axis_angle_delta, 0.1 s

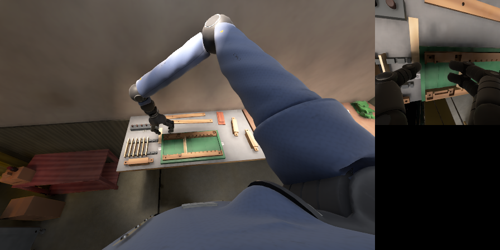R 692 -8 107, -4 -24 -97, -18 -95 24, 61, tips 0 -50 176, 15 33 162, -15 34 162. Base. Head -15 50. Camera 133 -23 836, 61 -16 -77, -26 -97 0

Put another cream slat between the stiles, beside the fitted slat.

position: 1.0 0.7 -0.5; rotation: 0.97 -0.22 0.00 2.0; gripper: 4.6; thumb: 0.0 1.2 -1.4; index: 0.0 -0.2 -0.2; middle: 0.0 -0.3 -0.2
